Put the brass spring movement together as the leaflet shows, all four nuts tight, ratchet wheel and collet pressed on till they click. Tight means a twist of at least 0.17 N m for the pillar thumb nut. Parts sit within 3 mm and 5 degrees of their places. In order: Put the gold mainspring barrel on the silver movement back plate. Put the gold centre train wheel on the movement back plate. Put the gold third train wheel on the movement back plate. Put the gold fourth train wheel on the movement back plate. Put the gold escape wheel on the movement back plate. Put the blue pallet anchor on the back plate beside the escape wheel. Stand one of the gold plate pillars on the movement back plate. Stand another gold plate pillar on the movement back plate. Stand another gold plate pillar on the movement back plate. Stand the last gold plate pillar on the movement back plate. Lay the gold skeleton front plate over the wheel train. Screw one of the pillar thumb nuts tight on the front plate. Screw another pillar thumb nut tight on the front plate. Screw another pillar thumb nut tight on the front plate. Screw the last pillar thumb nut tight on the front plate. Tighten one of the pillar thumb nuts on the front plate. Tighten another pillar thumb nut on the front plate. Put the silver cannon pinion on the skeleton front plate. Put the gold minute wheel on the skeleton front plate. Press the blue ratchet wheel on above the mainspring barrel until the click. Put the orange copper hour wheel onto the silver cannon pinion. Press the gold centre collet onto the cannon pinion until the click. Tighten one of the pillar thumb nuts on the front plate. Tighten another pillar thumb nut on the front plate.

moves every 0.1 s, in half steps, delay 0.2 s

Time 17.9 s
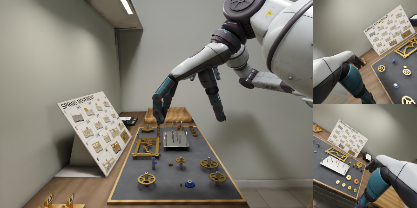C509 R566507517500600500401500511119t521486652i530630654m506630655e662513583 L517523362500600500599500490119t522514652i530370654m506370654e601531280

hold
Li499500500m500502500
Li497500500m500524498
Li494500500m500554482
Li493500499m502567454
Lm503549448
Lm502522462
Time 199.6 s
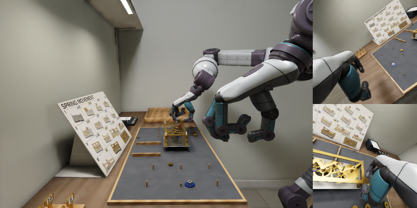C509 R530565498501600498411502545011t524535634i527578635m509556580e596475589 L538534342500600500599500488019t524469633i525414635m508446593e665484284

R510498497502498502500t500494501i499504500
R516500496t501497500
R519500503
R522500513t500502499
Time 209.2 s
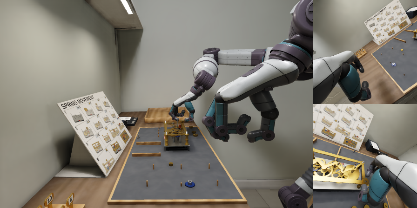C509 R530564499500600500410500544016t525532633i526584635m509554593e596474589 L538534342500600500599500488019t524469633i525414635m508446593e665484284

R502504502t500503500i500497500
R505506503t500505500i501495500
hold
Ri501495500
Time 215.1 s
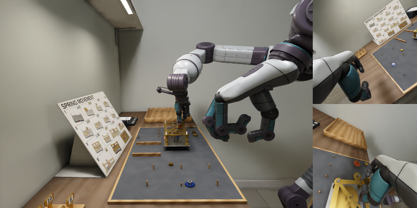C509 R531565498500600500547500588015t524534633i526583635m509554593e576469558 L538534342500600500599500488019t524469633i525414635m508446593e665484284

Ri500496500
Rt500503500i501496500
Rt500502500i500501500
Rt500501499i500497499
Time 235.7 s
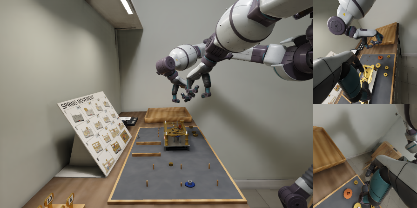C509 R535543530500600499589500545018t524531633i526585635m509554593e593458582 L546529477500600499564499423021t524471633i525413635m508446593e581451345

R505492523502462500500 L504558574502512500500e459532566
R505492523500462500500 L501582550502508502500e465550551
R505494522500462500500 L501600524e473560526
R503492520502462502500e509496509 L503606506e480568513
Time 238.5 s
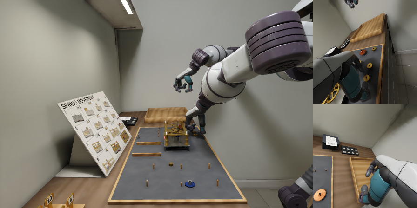C509 R542532564500600500422500562018t524531633i526585635m509554593e652472623 L547580494500600500556500417021t524471633i525413635m508446593e567485364

R505494522498462500500
R503492524498462500500
R503494524498462500500
R505494523498462500500
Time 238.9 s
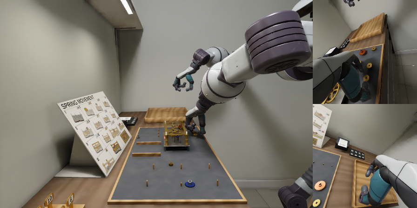C509 R543530569500600501409500541018t524531633i526585635m509554593e661476626 L547579494500600500556500417021t524471633i525413635m508446593e567484364

R505492523498464500500
R505494523498464500500
R503504522498464500500
R503516520498468502500
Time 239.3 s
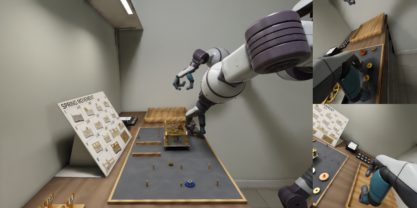C509 R544529574500600500401500510018t524531633i526585635m509554593e672481628 L547579494500600500556500417021t524471633i525413635m508446593e567484364

R502526512498480500500
R501530506500492500500
R500520500500498500500
hold
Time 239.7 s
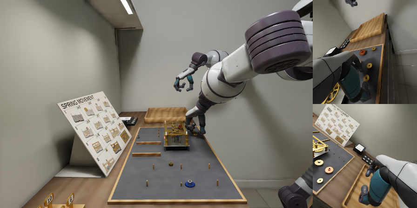C509 R544533577500600500400500494018t524531633i526585635m509554593e675483628 L547579494500600500556500417021t524471633i525413635m508446593e567484364

R500500500
hold
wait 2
L500506500
L500514502
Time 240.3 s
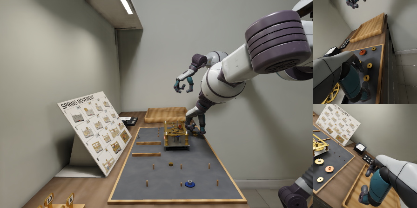C509 R544534577500600500400500494018t524531633i526585635m509554593e675483628 L547579494500600500556500417021t524471633i525413635m508446593e567484364

L500516502
L500514500
L500514500
L500516500
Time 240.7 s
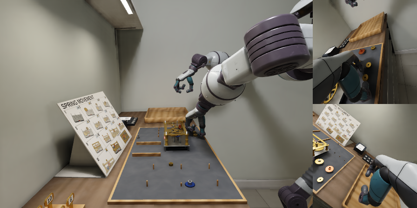C509 R544534577500600500400500494018t524531633i526585635m509554593e675483628 L547582495500600500556500417021t524471633i525413635m508446593e567487365

L500512500e498502502
L500506500
L500504500
hold
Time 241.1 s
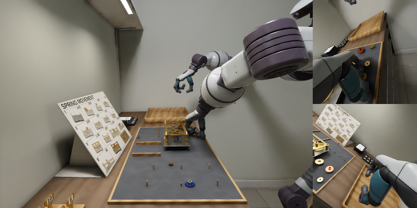C509 R544534577500600500400500494018t524531633i526585635m509554593e675484628 L547584495500600500556500417021t524471633i525413635m508446593e567488365

hold
Lt500498500i500501501
Lt500495500i500504501
hold
Li500505501
L502504498t500498500i500505500
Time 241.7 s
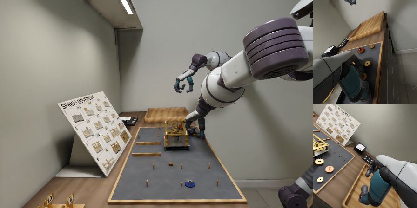C509 R544534577500600500400500494018t524531633i526585635m509554593e675484628 L547584495500600500556500417018t524468633i525414635m508446593e567488365

Li501505500
Lt500498500i501505500
Lt500498500i501505500
Lt500497500i500505500
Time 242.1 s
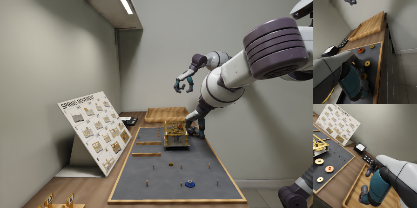C509 R544534577500600500400500494018t524531633i526585635m509554593e675484628 L547584495500600500556500417012t524465633i526419635m508446593e567488365

Lt500502500i499500500
Lt500499499i500502499m501500499
Lt501496498i501504498m501501496
Lt501494497i501506498
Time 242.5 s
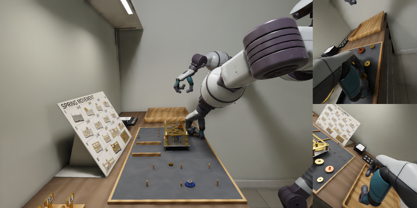C509 R544534577500600500400500494018t524531633i526585635m509554593e675484628 L547584495500600500556500417011t524465634i526422635m508446593e567488365

Lm500500496
Lt501494498i501506498m500500496
Lm500500496
Lm500500496
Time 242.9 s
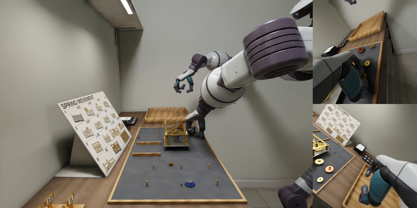C509 R544534577500600500400500494018t524531633i526585635m509554593e675484628 L547585495500600500556500417008t524463632i526423634m509446588e567488365

Li501506498m500500496
hold
Lm500500496
hold
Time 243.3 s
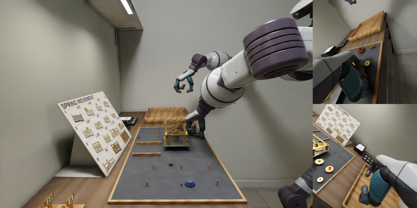C509 R544534577500600500400500494018t524531633i526585635m509554593e675484628 L547585495500600500556500417008t524463633i527423634m509446583e567488365

hold
Lm500498499
hold
L500500500
L500488500
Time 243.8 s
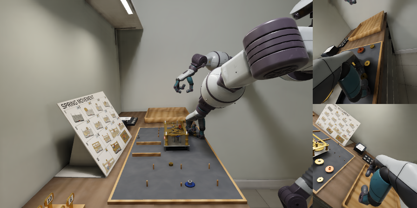C509 R544534577500600500400500494018t524531633i526585635m509554593e675484628 L547585495500600500556500417009t524463633i527423634m509445579e567488365

L500470500
L498440500
L500416500e505436491
L497398496500496500500e509424489
